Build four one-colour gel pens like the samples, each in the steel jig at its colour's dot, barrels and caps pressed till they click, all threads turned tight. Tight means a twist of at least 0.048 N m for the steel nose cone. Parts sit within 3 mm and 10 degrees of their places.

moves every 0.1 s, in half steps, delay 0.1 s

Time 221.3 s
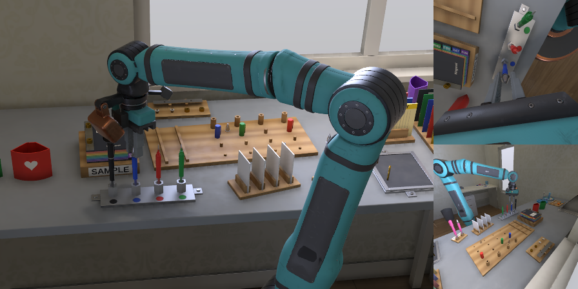C531 R457728611501600499574499432020

R500498497500362503500
R501498497500370500500
R500498498500408500500
R500498498500450500500
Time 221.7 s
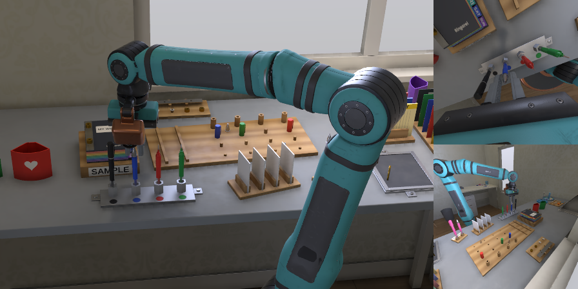C531 R457728611501600499600499504020

R500498498
hold
hold
hold
R500498498500500500480
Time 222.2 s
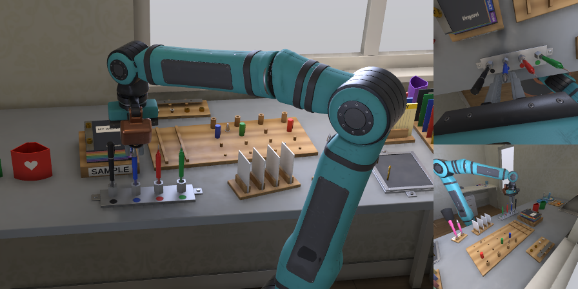C531 R457728611501600499598499518020

hold
hold
hold
R500498498500524500500
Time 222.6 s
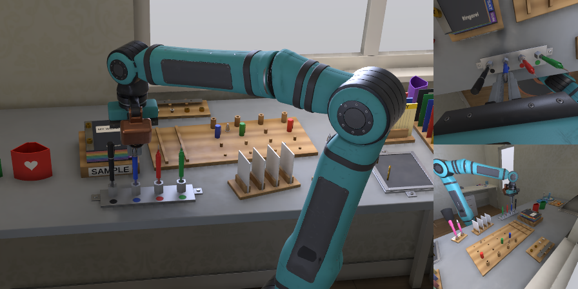C531 R457728611501600499598499518010

R500498498502568500500
R500498498502606498500
R502498496502628498500
R502498498502634498500
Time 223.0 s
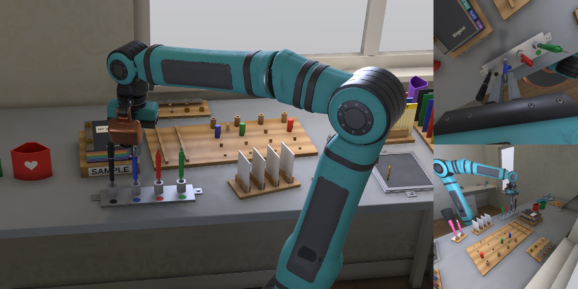C531 R457728611501600499597499478010

R501498497502636499500
R501498497502638499500
R502498499502638499500
R502498497501638498500
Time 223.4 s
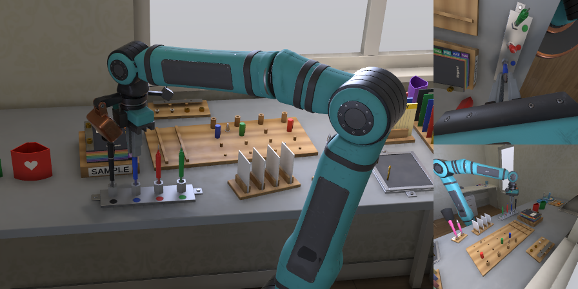C531 R457728611500600499552499415010

R502498496501638498500
R503498497501638496500
R502498496500636496500
R502498498500636498500
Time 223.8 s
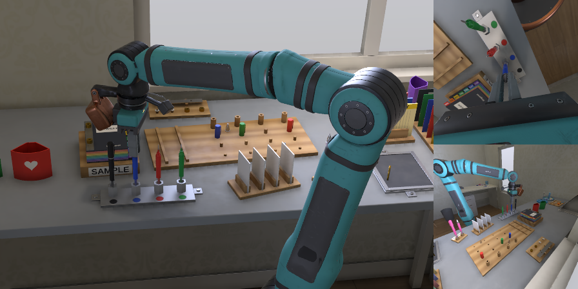C531 R457728611501600499474499403010

R501498497501636497500
R501498497502638499500
R500498497501638499500
R501498498501638498500
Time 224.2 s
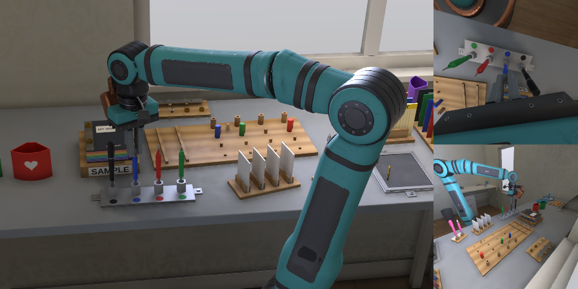C531 R457728611500600499413500451010

R501498498501638498500
R500498498501638496500
R502498498500638496500
R502498498499636496500
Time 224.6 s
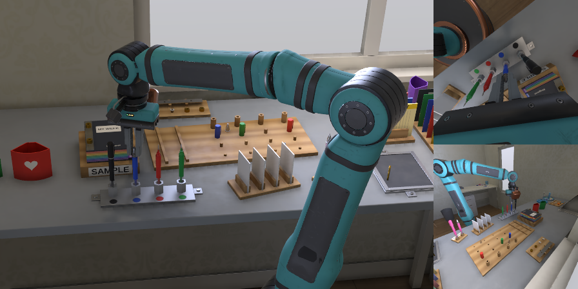C531 R457728611500600499404500530010

R501498497501636497500
R501498497501636497500
R501498499500638497500
R501498498499638497500
